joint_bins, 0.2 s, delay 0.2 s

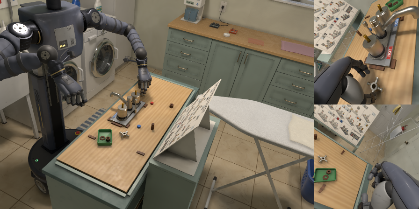R joints 63 68 -47 121 -115 83 -139, 507 -294 1124, 0 0 -100, 100 9 0, 21, tips 16 22 107, 17 71 108, 6 44 74, -10 40 66, -22 38 59. L joints 22 67 -40 118 60 -49 6, 459 266 915, 0 0 -100, -81 58 0, 47, tips 15 -16 124, 24 -78 125, 6 -78 125, -10 -40 66, -21 -39 60. Torso joints 762. Base. Camera 1193 -857 1774, -39 72 -58, 83 55 12

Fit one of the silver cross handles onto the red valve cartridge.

128 128 128 128 128 128 128 55 128 128 128 128 128 128 128 128 128 128 128 128 128 128 128 124 124 125 122 124 134 125 128 128 128 128 128 128 128 128 128 128 128 128 128 128 128 128 128 128 128 128
